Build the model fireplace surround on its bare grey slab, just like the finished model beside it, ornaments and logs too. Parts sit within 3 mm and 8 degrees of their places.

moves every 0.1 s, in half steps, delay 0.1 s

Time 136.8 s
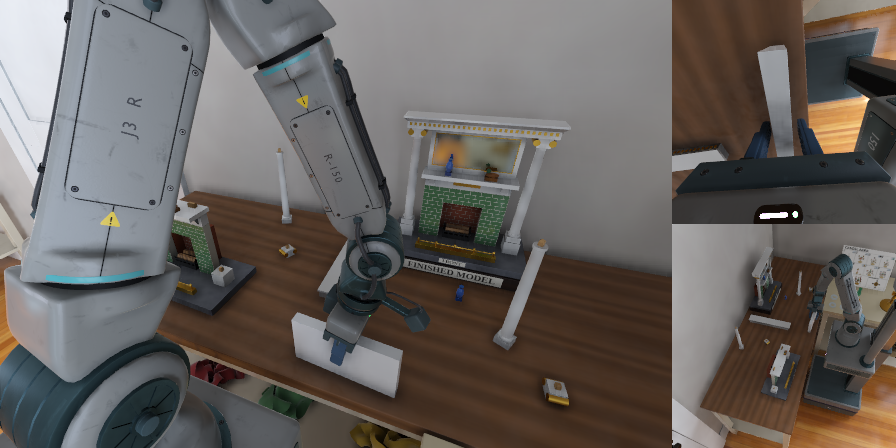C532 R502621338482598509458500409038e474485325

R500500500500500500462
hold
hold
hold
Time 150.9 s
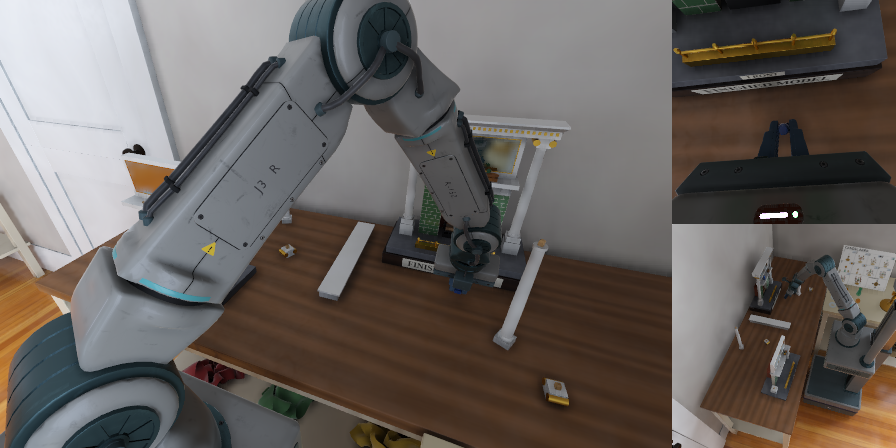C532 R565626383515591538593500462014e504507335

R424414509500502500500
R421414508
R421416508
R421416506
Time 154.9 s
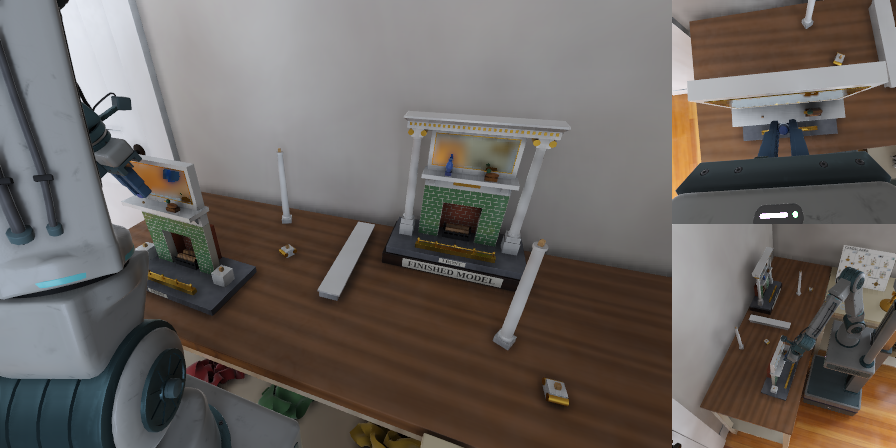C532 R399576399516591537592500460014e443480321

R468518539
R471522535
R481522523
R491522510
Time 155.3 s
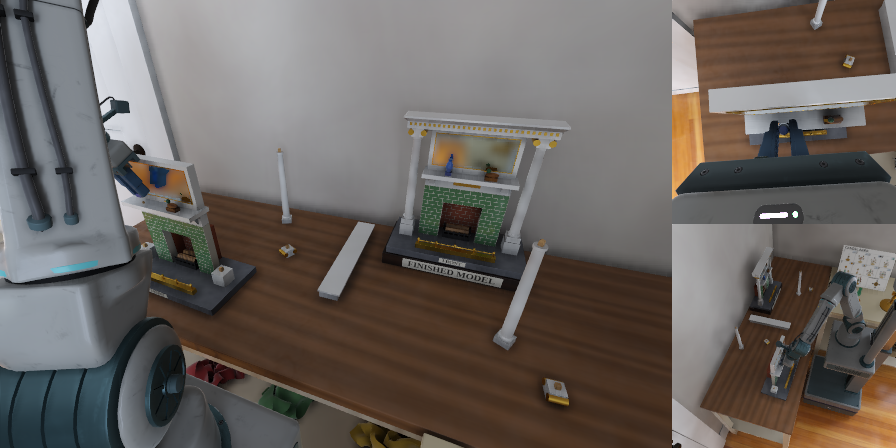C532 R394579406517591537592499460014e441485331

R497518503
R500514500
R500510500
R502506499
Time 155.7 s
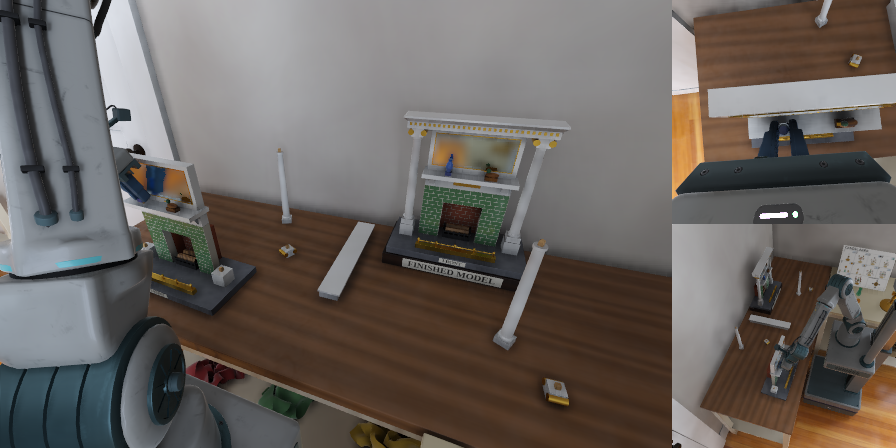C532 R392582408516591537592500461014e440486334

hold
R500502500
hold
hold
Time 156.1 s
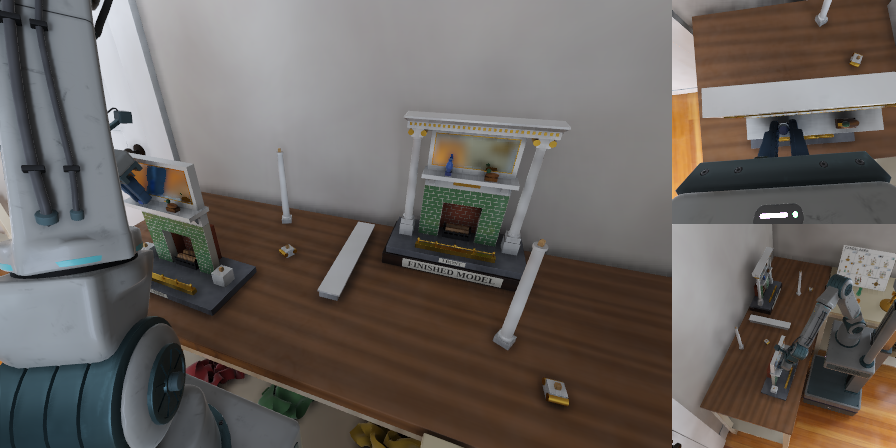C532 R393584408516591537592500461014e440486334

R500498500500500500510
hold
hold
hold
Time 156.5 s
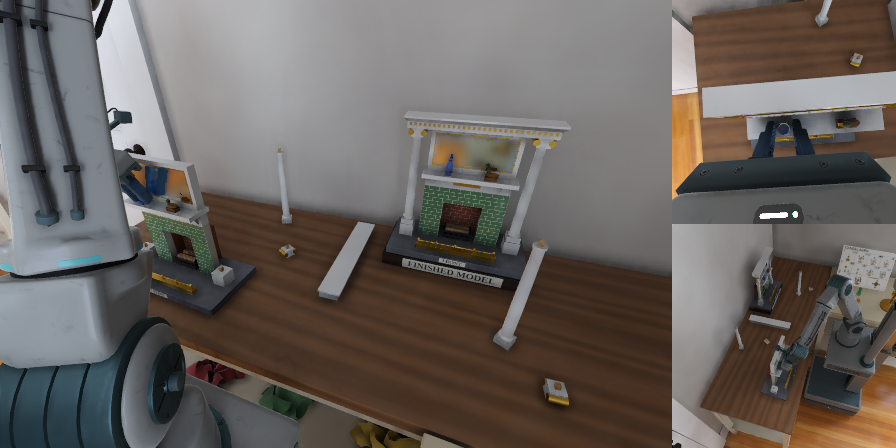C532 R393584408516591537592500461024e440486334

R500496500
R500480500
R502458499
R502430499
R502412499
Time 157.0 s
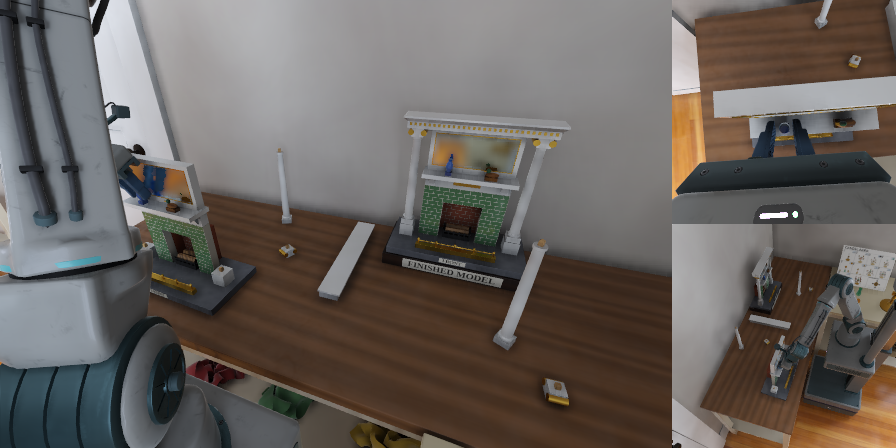C532 R392580408516591537592500461024e440485333

R502402499
R509406496
R539430489
R570460481
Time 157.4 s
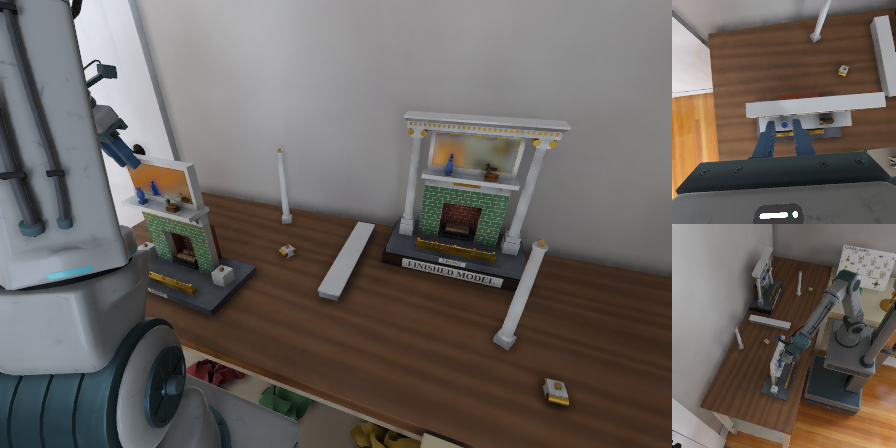C532 R393561407516591537592500461024e442482325

R595484475
R605496471
R608500469
R608500469
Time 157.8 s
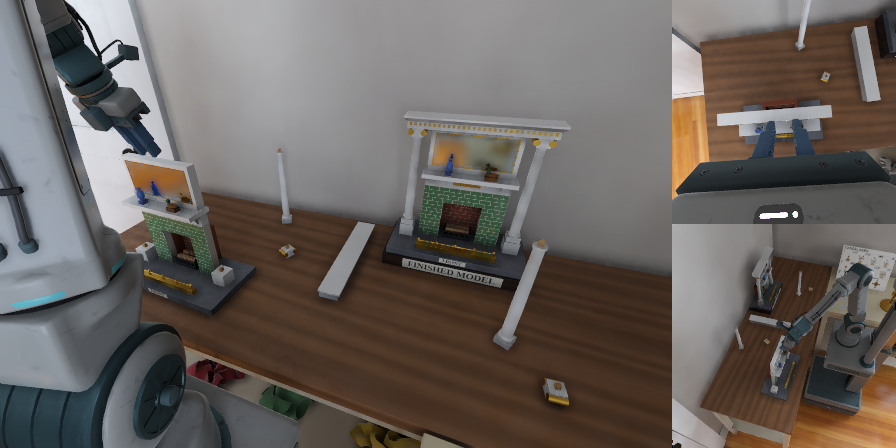C532 R410556403516591537592500461024e446477309

R608498469
R608500469
R608500469499502498500
R608500469500506500500
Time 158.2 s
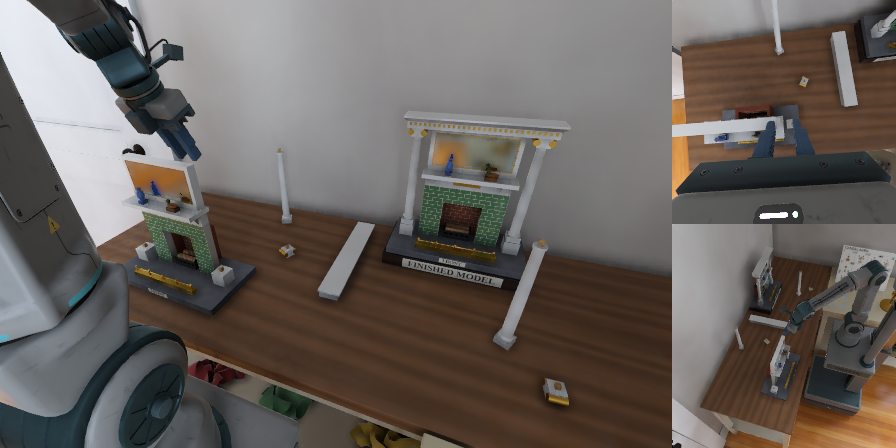C532 R433556397516591538592500461024e445475294

R608500469500508500500
R608500467498510501504
R608500467497510499500
R608500469498510501500
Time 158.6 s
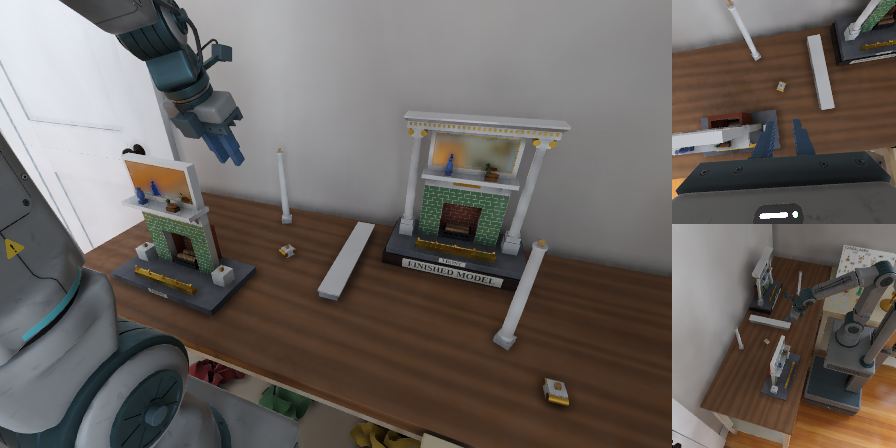C532 R455556391518591537590500457028e443475285

R608502469500510500500
R608502469500510500505
R608504467499510498500
R608504469497510499500
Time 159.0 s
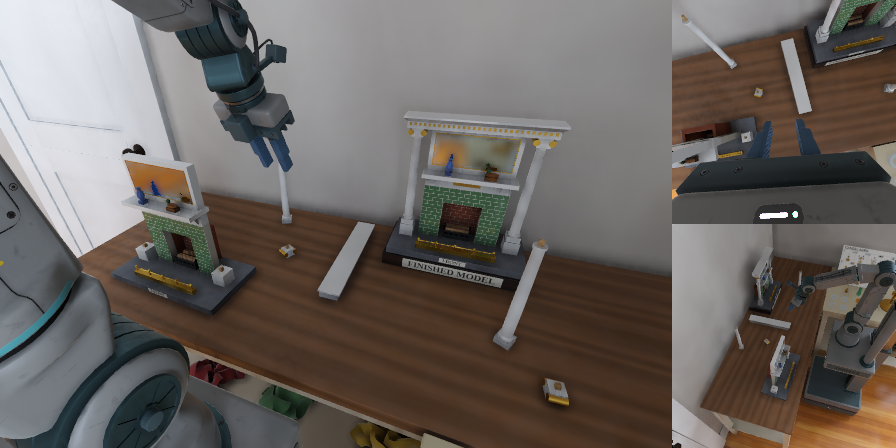C532 R477556384520592535587500450033e444476283

R608506469498510501500
R608506469498510501500
R608508467500510500500
R608508469500510500500
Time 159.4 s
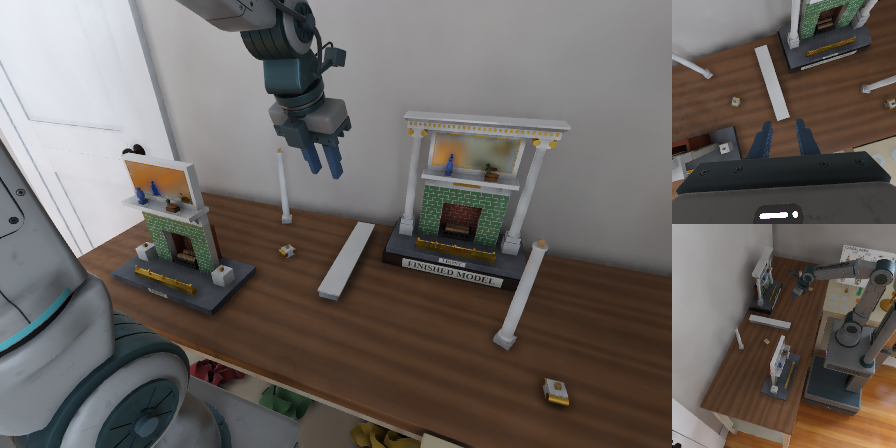C532 R499557378522592532583500445033e447475286

R608510469500510500500
R608510469499510498500
R608512467499510498500
R607512470498510501500
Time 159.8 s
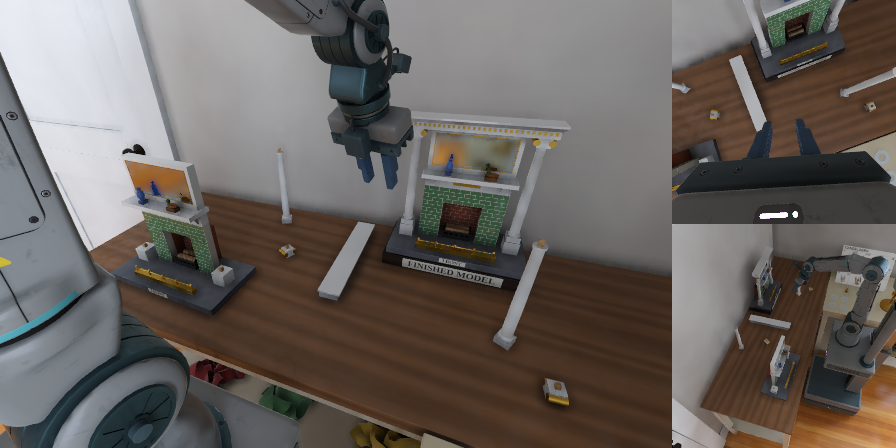C532 R522559372524592531579500439033e452475292

R607514470498510501500
R607516470500510500500
R608518467500510500500
R608518467500510500500
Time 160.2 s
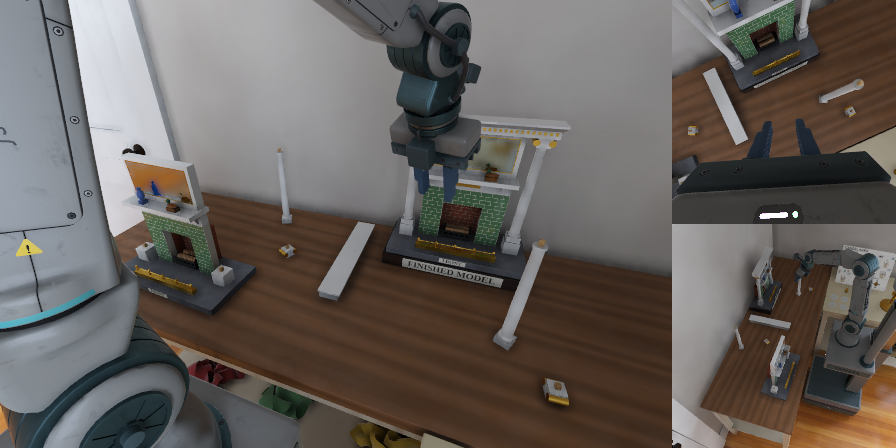C532 R543562366525592529575500434033e462477302

R607520470499510498500
R605522471499510498500
R598522471500508500500
R591520474500508500500
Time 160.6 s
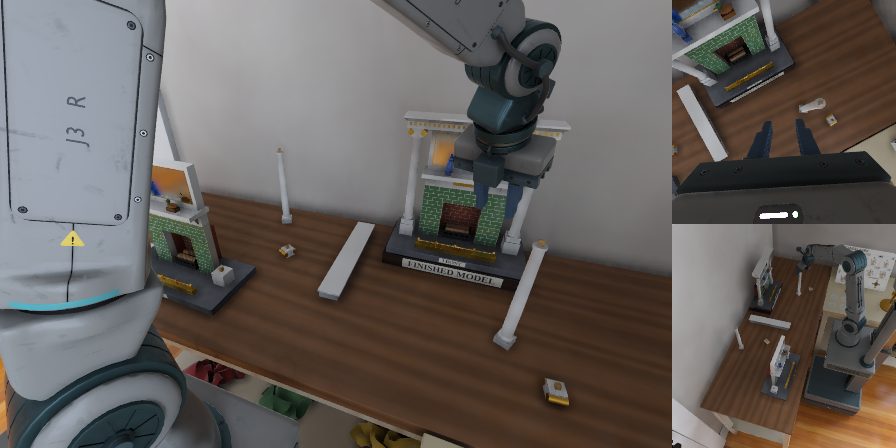C532 R565566360527593526570500429033e475481310

R572516480
R550512486
R527506491
hold
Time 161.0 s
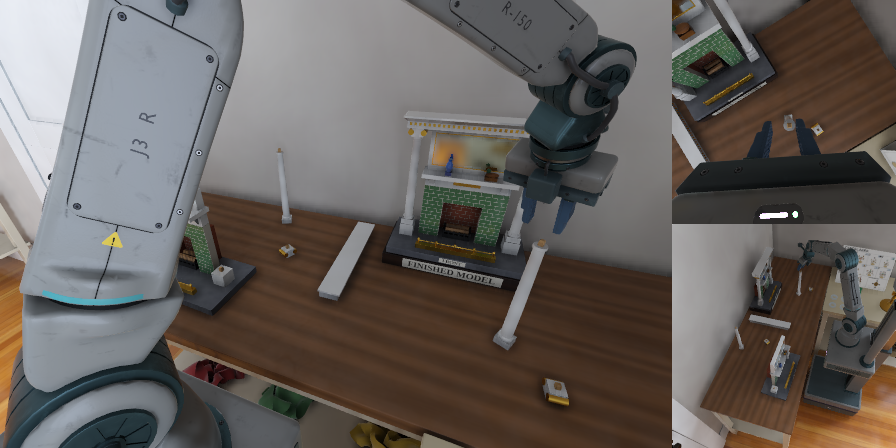C532 R581570356528593525568500426033e486486314

hold
hold
hold
hold
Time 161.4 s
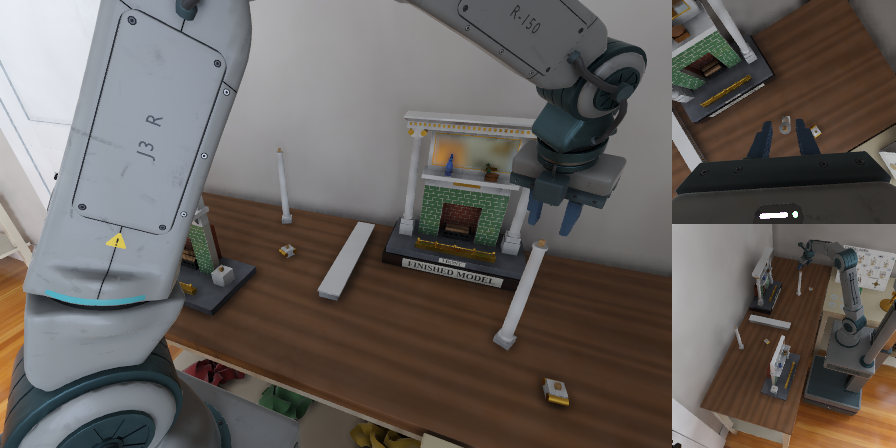C532 R582570355528593526568500426033e487486314

R500522500500502500500
R503544501
R503564501
R501566502
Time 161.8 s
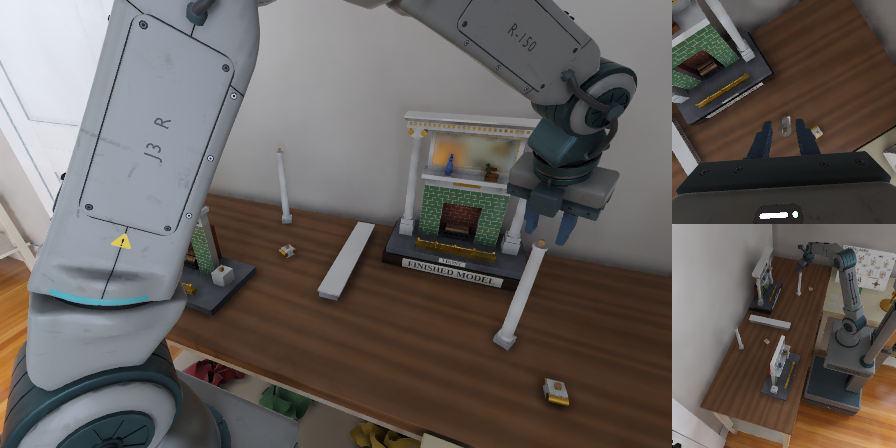C532 R582576355528593525567500426033e488487315

R500562500
R499552498
R499542498
R500532500
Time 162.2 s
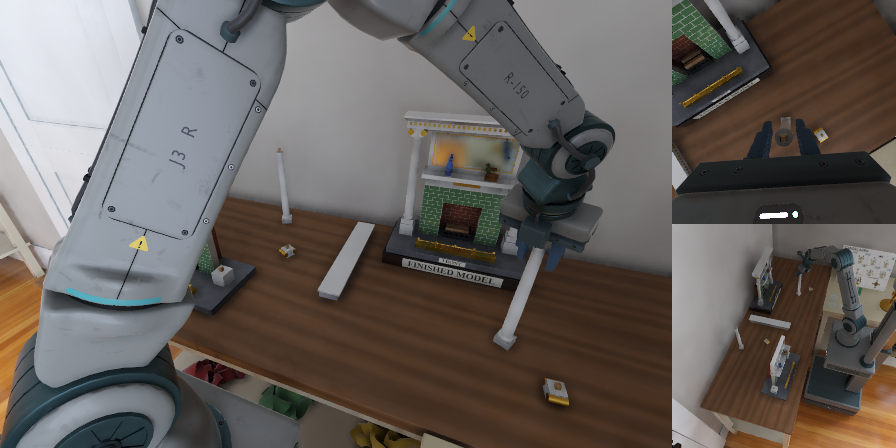C532 R582588355528593525567500426033e493490317

R500518500
hold
hold
R500498500500500500467
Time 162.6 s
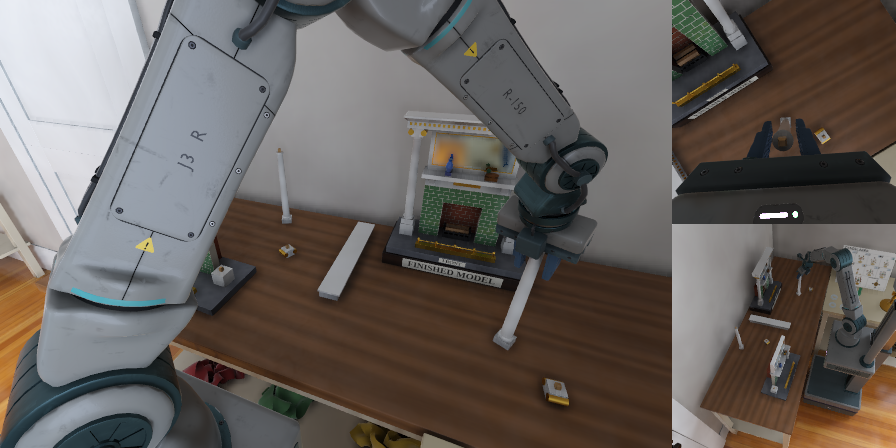C532 R582591355528593525567500426033e494491318

hold
hold
hold
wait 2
R493482503
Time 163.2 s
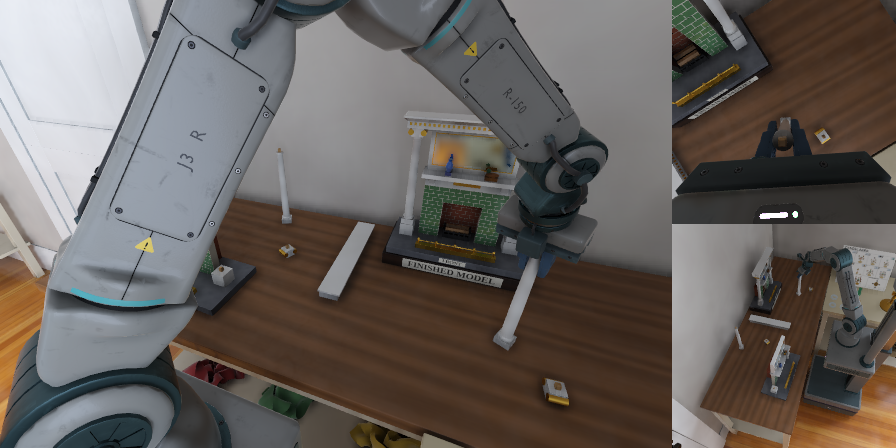C532 R582591355528593525567500426019e494491318

R481464506498496501500
R450460514498494501500
R419468519500492500500
R396478527500490500500
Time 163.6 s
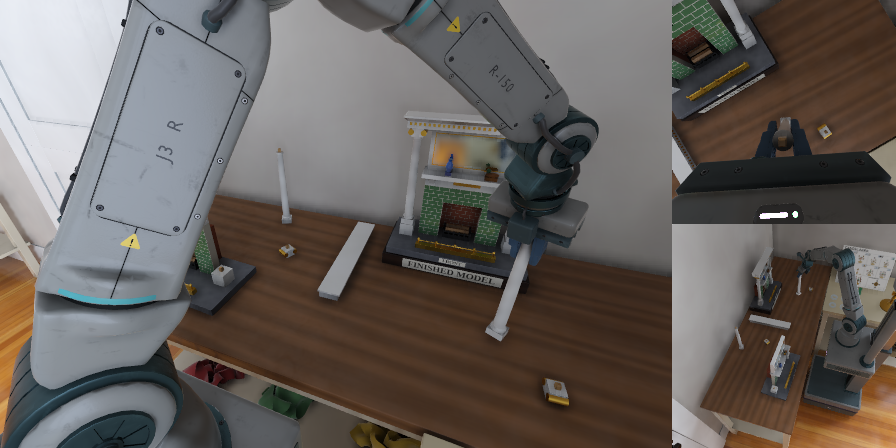C532 R576585357527593525569500428019e489488316

R389482530500490500500
R385488531501490502500
R385488531501490502500
R387486530501490502500
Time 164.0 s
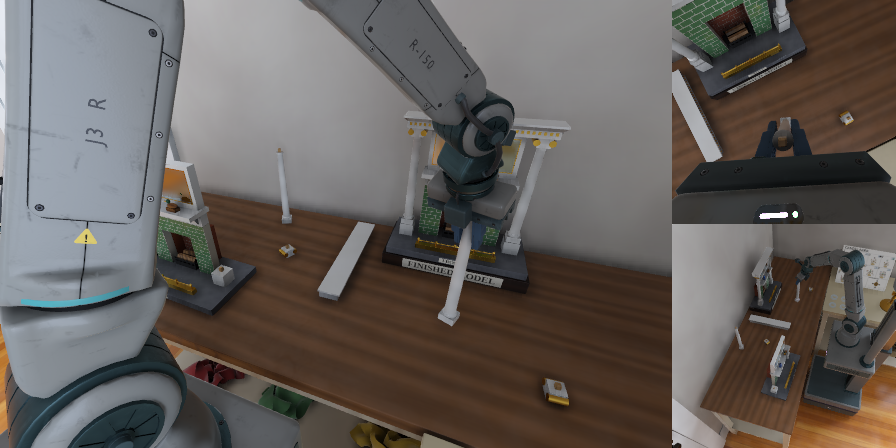C532 R553582363525593528574500433019e475481311

R387486530500490500500
R387486530498490501500
R385486531498490501500
R387486530501490502500
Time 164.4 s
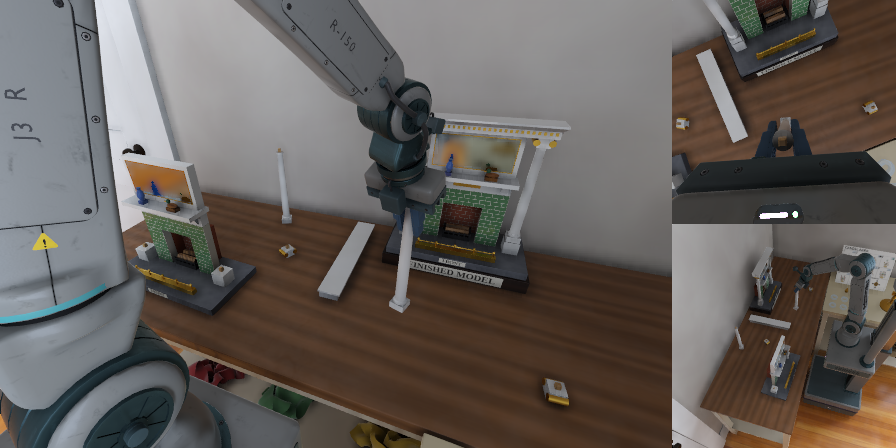C532 R530579369523593529578499438019e462477304

R387488530501490502500
R387488530500490500500
R387488530500490500500
R387486530501490502500
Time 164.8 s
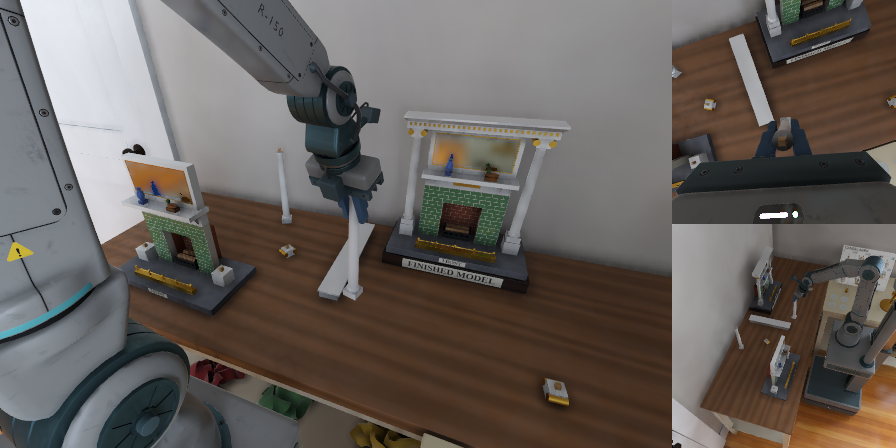C532 R506576375522593530583499444019e453475296

R387486530501490502500
R388488532500490500500
R388488532500490500500
R387486530500488500500
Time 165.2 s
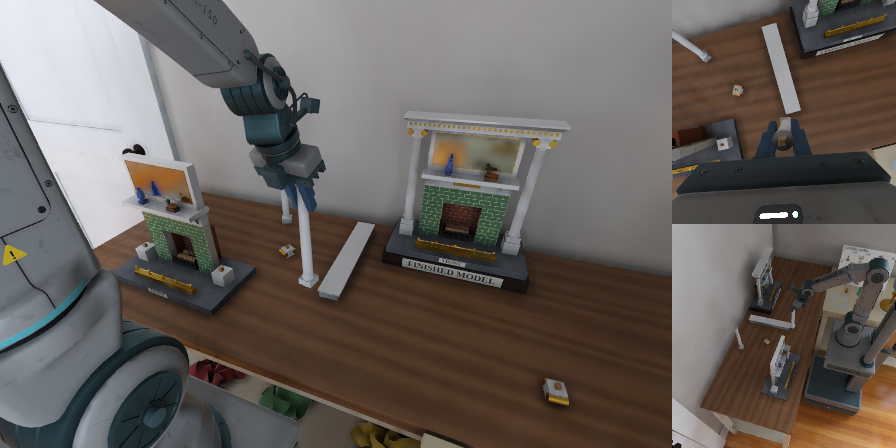C532 R483574381520593532586499449019e449475290

R387486530501488502500
R387488530501490502500
R390490531501490502500
R393494530500490500500
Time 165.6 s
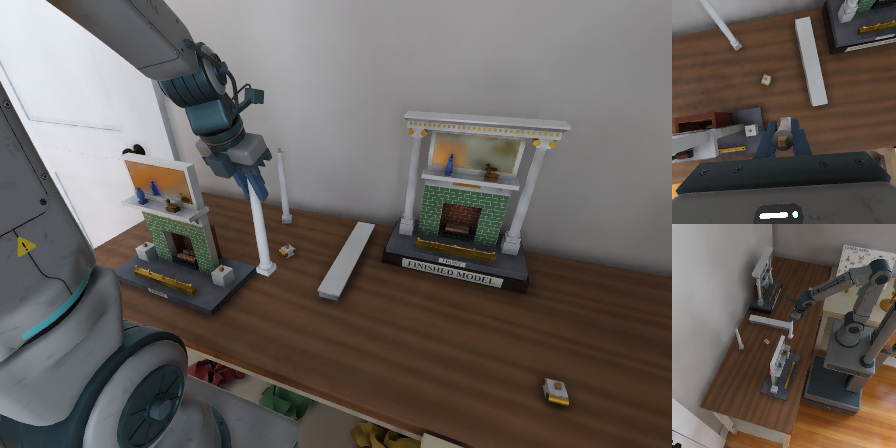C532 R460571387517593533590500456019e447475289

R401500527500492500500
R421508523
R444512516
R473508509501498502500
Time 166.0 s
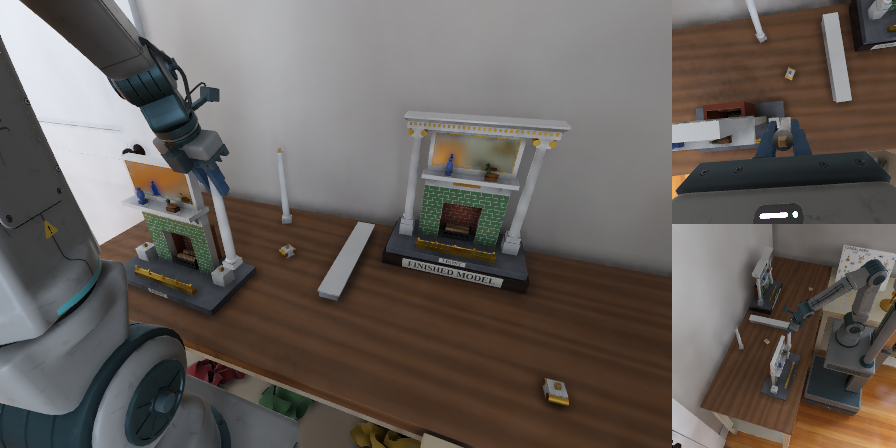C532 R441572392515593534592500460019e447475295

R490502502
hold
hold
R486504508
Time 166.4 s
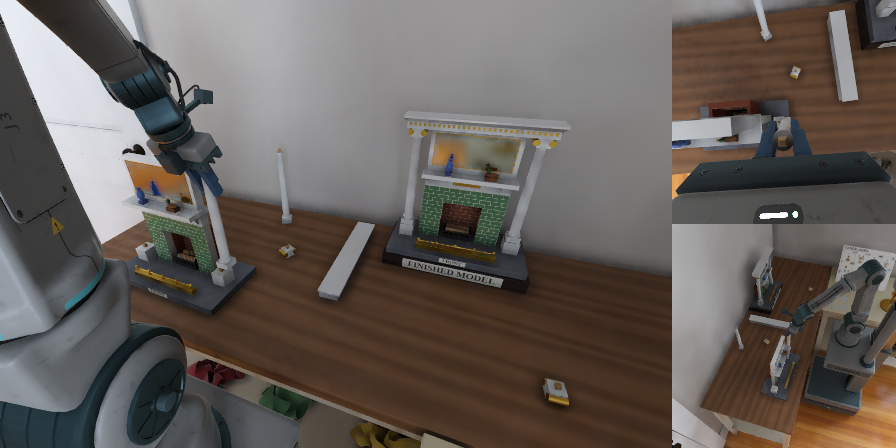C532 R439572393514593534592500461019e447475297

R471508514499500498500
R469514515
R480516508
R492514501
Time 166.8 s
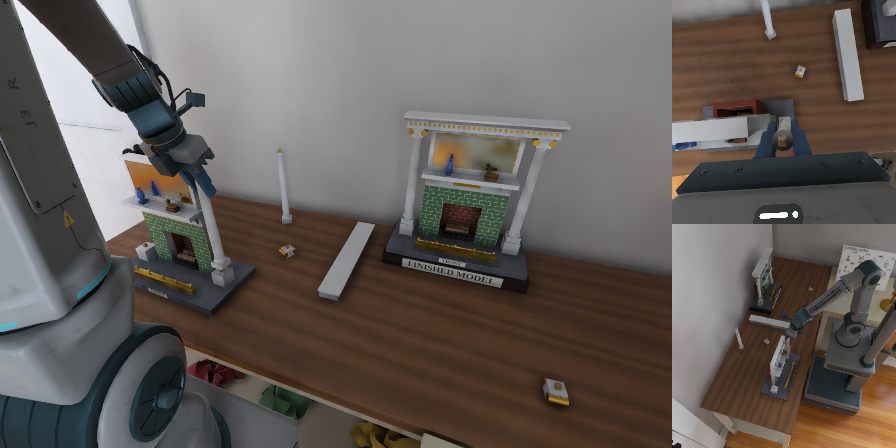C532 R434574395515593534592499461019e447476301

R500512500
R503512501
R500512500
R500510500
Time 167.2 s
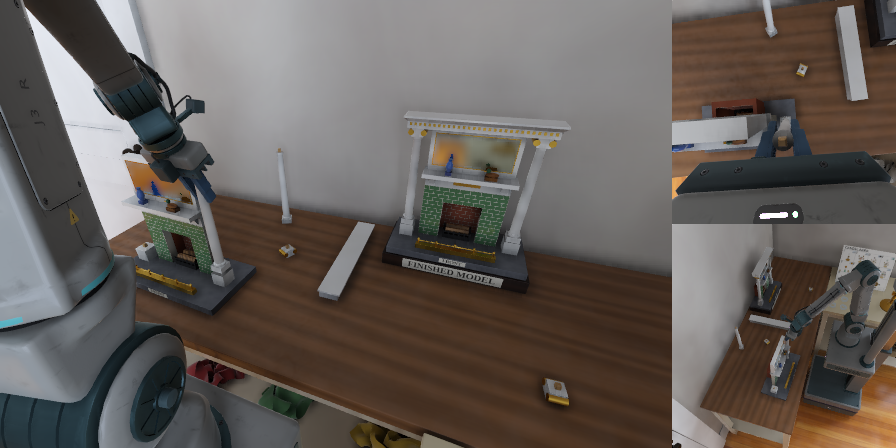C532 R434577395515593534592499461019e447476304

R500510500
hold
hold
hold
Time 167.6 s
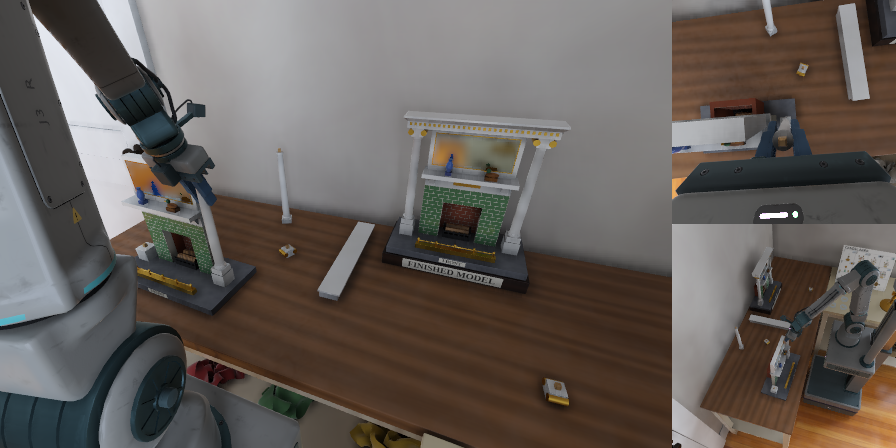C532 R434579395515593534592499461019e447476305

R500502500500500500510
R500502500500500500505
R500498500
R500478500
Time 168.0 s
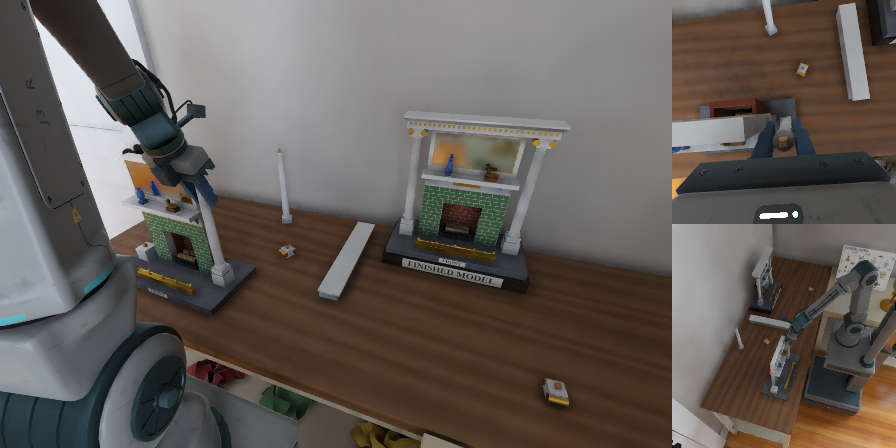C532 R434579395515593534592499461024e447476305

R500456500
R502430499500498500500
R500414500498496501500
R497420503496484501500
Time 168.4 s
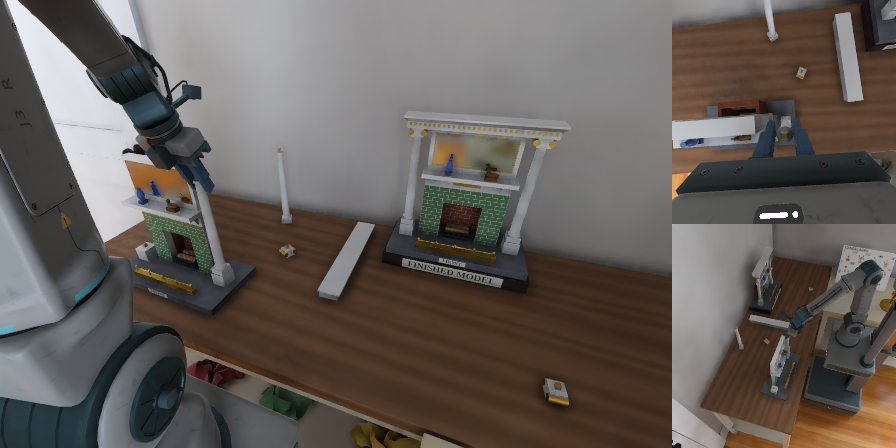C532 R434568395515593534592499461024e447476300

R491438510494470502500
R489460520493464503500
R487472527492462501500
R485482532492462501500
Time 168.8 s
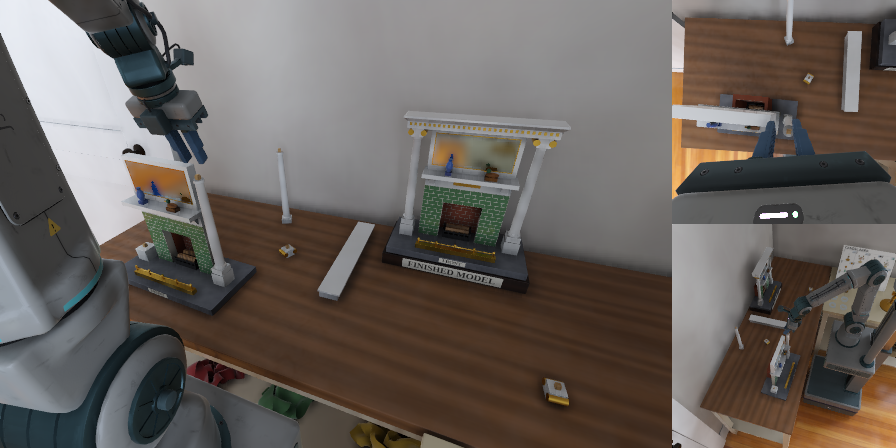C532 R432557397507594532598500480024e446475296

R481486533492460501500
R481490533491462499500
R483492533491462499500
R481492533491462499500
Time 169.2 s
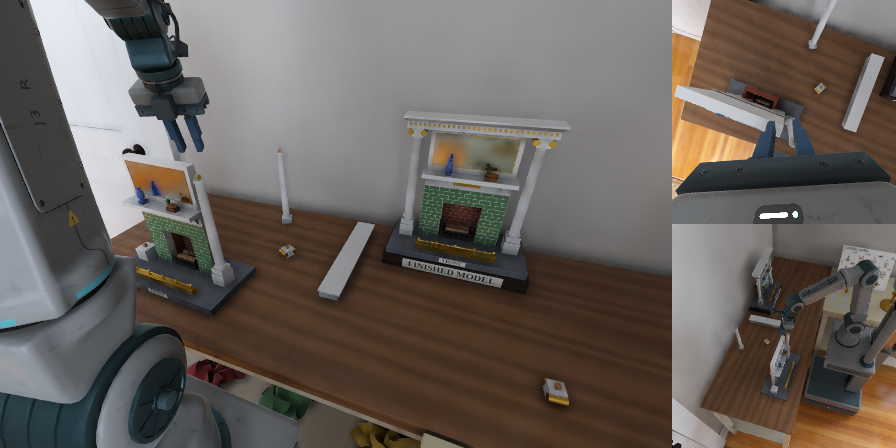C532 R428554404499596527600499508024e448476304

R484494535493460499500
R482496535493460499500
R482498535493462499500
R484498535492462497500
